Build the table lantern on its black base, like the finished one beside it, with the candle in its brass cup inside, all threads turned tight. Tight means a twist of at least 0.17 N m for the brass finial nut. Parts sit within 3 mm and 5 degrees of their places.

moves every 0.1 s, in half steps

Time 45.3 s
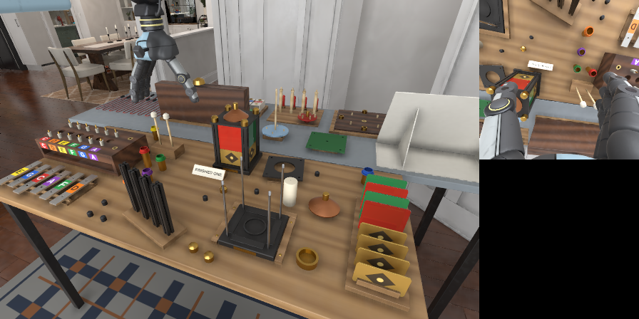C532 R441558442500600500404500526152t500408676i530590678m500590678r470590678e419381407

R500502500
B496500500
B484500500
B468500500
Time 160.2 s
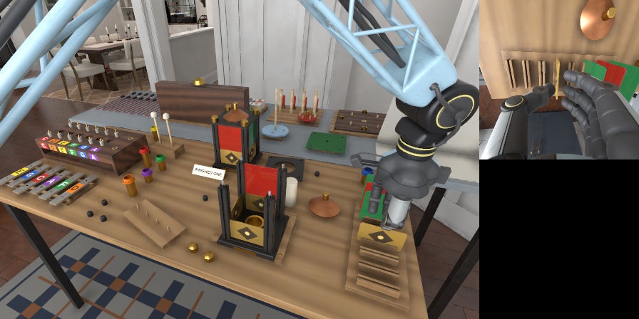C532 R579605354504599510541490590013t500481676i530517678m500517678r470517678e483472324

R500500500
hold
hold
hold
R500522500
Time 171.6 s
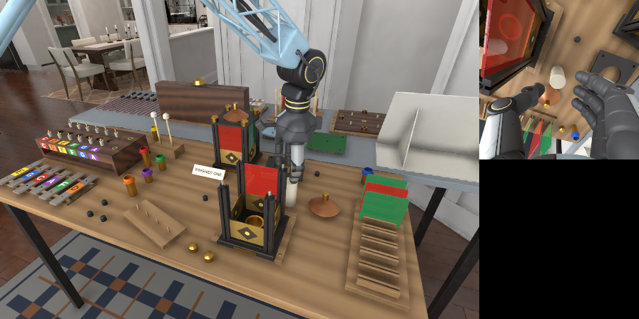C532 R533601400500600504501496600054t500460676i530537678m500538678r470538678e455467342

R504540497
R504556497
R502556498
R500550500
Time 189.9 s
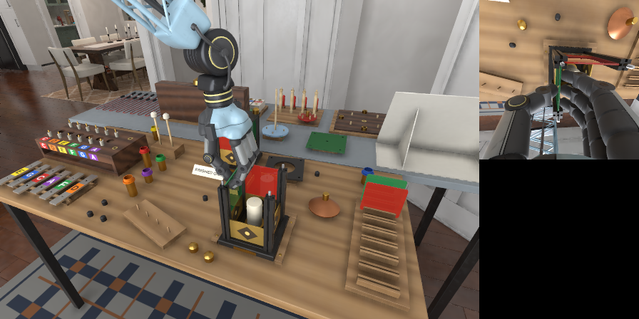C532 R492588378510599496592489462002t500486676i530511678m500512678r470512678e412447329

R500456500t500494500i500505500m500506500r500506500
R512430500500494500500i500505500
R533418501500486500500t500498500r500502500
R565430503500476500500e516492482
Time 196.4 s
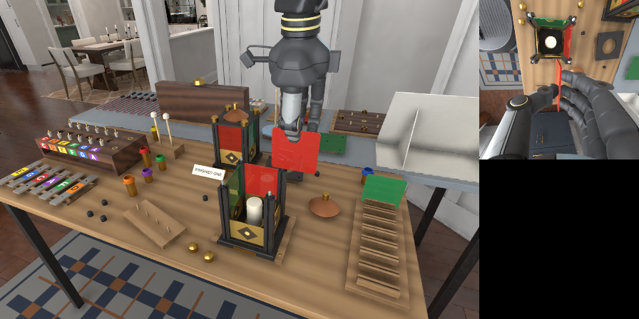C532 R522555365505599511538488592000t500489675i530509678m500509677r470509677e434435297

R370504470
R385524474498498502500
R427544484
R469548492
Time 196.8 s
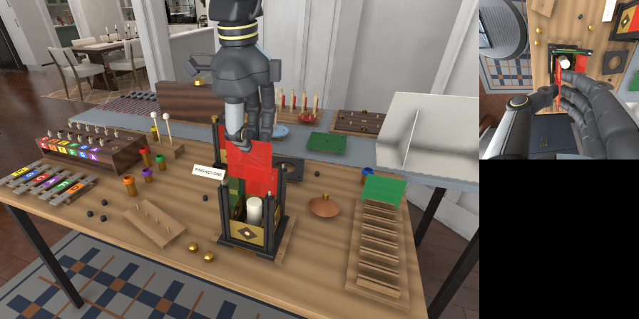C532 R501556360505599511538488592000t500489675i530509678m500509677r470509677e424431284

R494536499
R500516500
hold
hold
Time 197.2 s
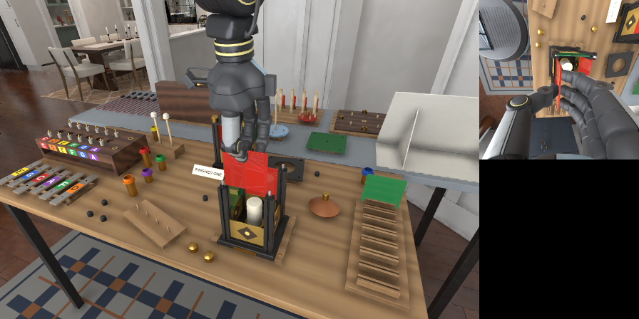C532 R499562359504599510538489592000t500489675i530509678m500509677r470509677e425431286

hold
hold
hold
R500504500
R500508498
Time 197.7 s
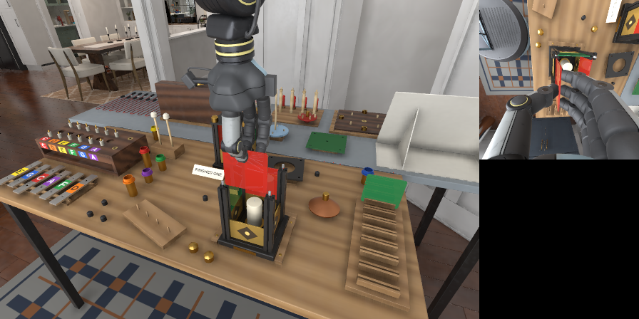C532 R500562360504599510538489592000t500489675i530509678m500509677r470509677e425431286

R500510498
R500512500
R500514500
R500514500
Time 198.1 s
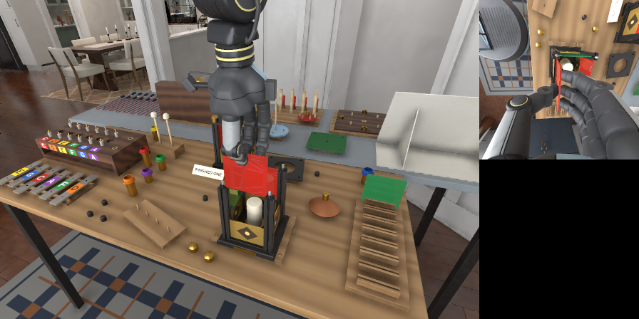C532 R500564359504599510538489592000t500489675i530509678m500509677r470509677e425432287

hold
hold
hold
R498532500500500498500t500522489i500487495m500487495r500488495
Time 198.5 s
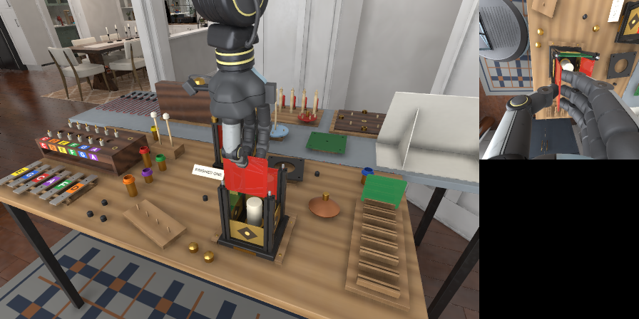C532 R500565359504599510538489592000t500489675i530509678m500509677r470509677e426432288

R498566500t500519490i500489495m500489495r500490495
R498594500t500517492i500490496m500490496r500491496
R500598500t500516493m500491496r500492496
R500586498t500514494i500491497m500492497r500492497
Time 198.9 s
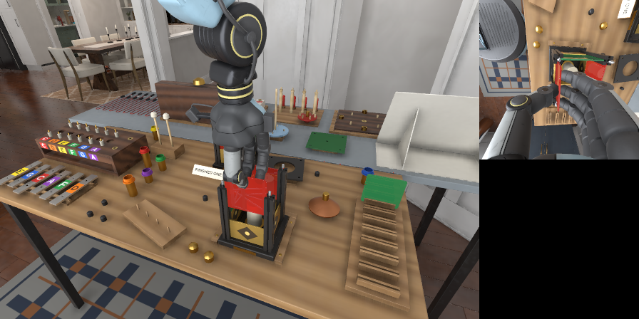C532 R499580359505599510537489592000t500489675i530509678m500509678r470510677e430435297

R500568498i500492497e518516542
R500538500t500513494r500493497
hold
Rm500493497
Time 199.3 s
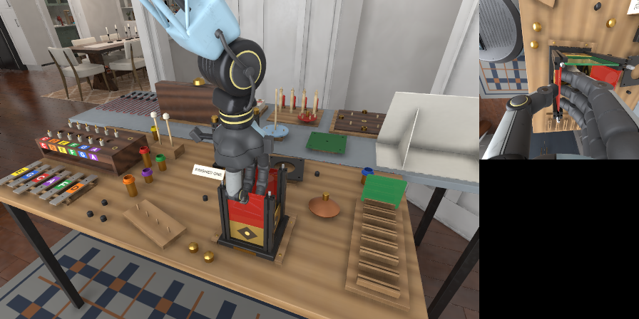C532 R499589359505599510538489592000t500489675i530509678m500510678r470510677e433437303

Rt500512495i500493497
hold
Rt500506498i500496499m500496499r500496499
R500504500t500500499i500499500m500499500r500499500
Rt500499500i500501500m500501500r500501500
R500502500
Rt500499500i500501500m500501500r500501500
R500500498i500501500m500501500r500501500
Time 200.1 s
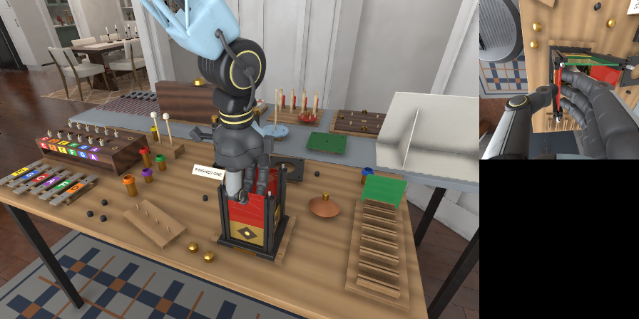C532 R499589359505599510538489592001t500487676i530511678m500511678r470512678e433437303

R500484498t500495500i500505500m500505500r500505500
R500456500t500494500i500506500m500505500r500506500
R513430504r500504500
R534416511m500502500
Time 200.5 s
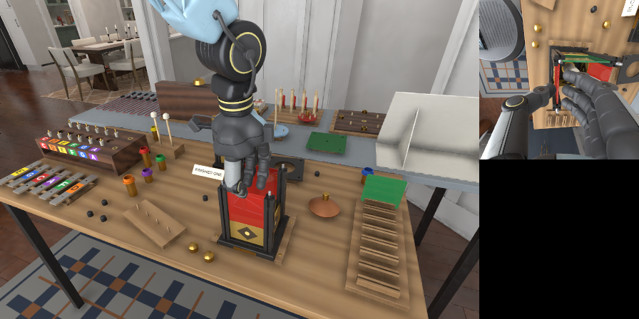C532 R499583359505599510538489592010t500482676i530516678m500515678r470516678e430435298

R570428524t500499500
R604454536498502500500
R627484543
R638500547500502500500
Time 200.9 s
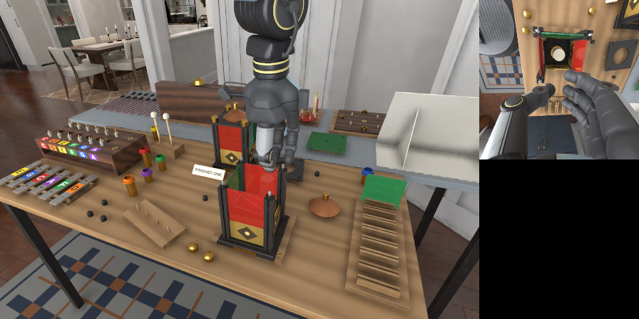C532 R518570366505599509538490592012t500481676i530517679m500517678r470517678e436438303

R638508545
R638514545502502500500
R636520545
R635526543
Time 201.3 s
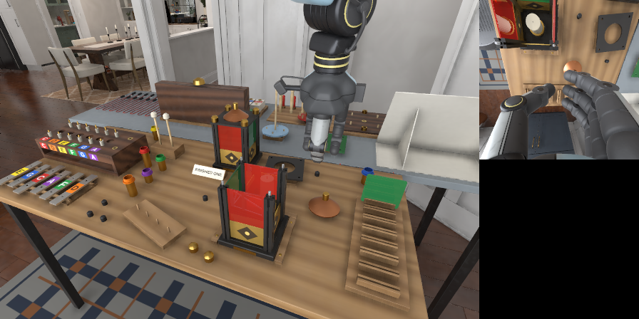C532 R545572375504600509539490591013t500481676i530517679m500517678r470517678e454449317

R633530544502502498500
R633534544
R631540544502502498500
R625544541502502498500
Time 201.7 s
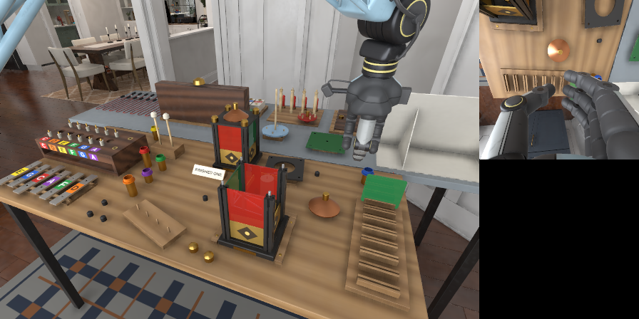C532 R568577382504600509540490591013t500481676i530517679m500517678r470517678e473467327

R616552538e588606536
R606562535502502498500e581610531
R587570530e570600522
R555568516e546568514
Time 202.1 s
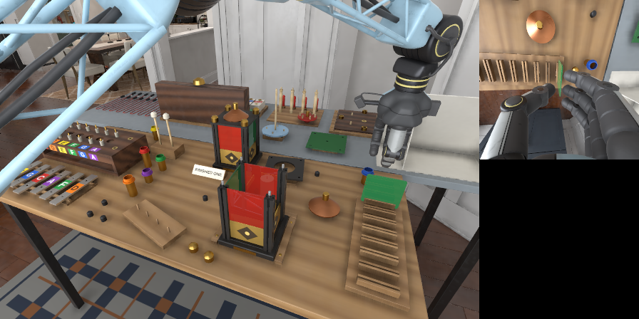C532 R593589390504600509541491591013t500481676i530517679m500517678r470517678e490489334

R523554507
R504530501
hold
hold
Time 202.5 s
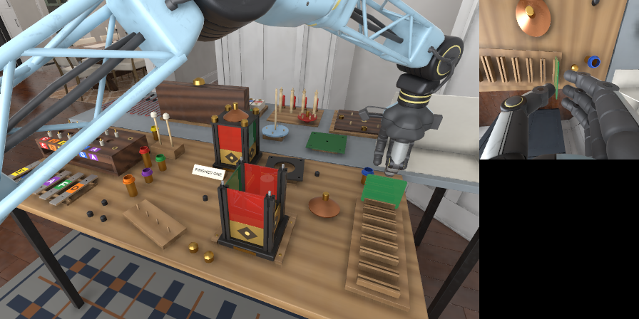C532 R596596391504599509541490591013t500481676i530517679m500517678r470517678e493494335

hold
R498524500
R500544500
R500556500
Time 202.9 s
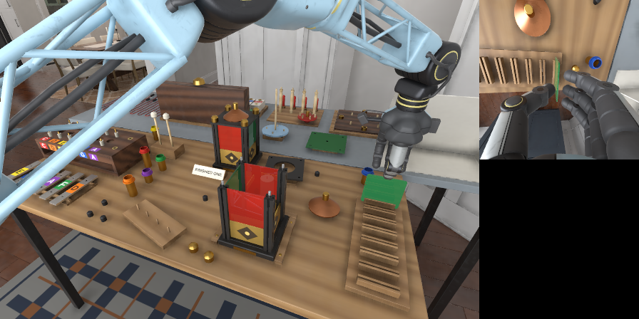C532 R595600391505599509541490590013t500481676i530517679m500517678r470517678e494495335

R502546502
R500528500
hold
hold
